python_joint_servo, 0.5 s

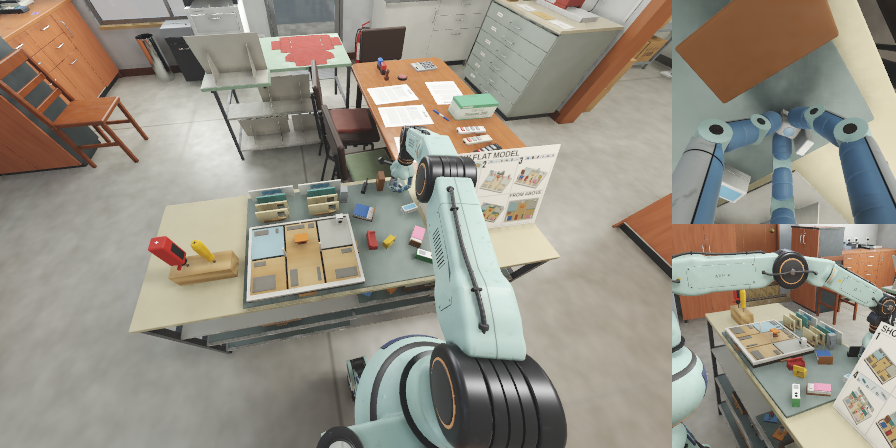R joints 14 75 37 1 62 53, 669 -170 33, 0 0 -100, 39 -92 0, 11, tips 0 -11 145, 13 5 146, -14 6 146. Torso joints 314. Base. Camera 39 198 774, 55 -9 -83, -17 -99 0
arm.servo_j([0.243, 1.314, 0.652, 0.020, 1.090, 0.917])
arm.gripper.move(0.011)
arm.move_thumb(0.000, -0.011, 0.145)
arm.move_index(0.013, 0.005, 0.146)
arm.move_middle(-0.014, 0.006, 0.146)
torso.move(0.314)
base.move(0.000, 0.000, 0.000)

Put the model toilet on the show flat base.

arm.servo_j([0.207, 1.123, 0.867, 0.017, 1.064, 0.881])
arm.gripper.move(0.000)
arm.move_thumb(0.000, -0.006, 0.142)
arm.move_index(0.000, 0.002, 0.140)
arm.move_middle(-0.001, 0.002, 0.140)
